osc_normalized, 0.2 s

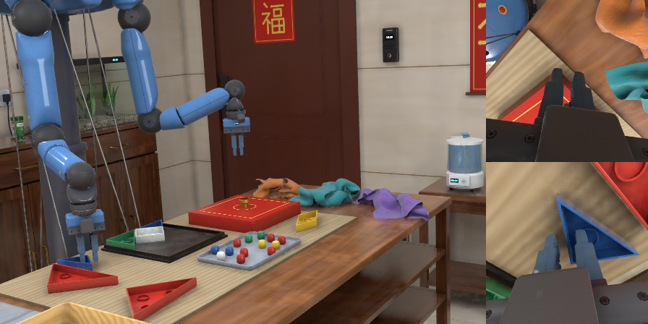R 388 -358 855, 0 0 -100, -57 -82 0, 22. L 352 409 1011, -1 1 -100, 81 58 0, 13. Base. Camera 1698 -1468 1386, -57 80 -18, 82 57 -6

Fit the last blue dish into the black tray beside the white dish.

[0.000, 0.000, 0.000, 0.000, 0.000, 0.000, 0.99, 0.000, 0.000, 0.000, 0.000, 0.000, 0.000, 0.72, 0.000, 0.000, 0.000]
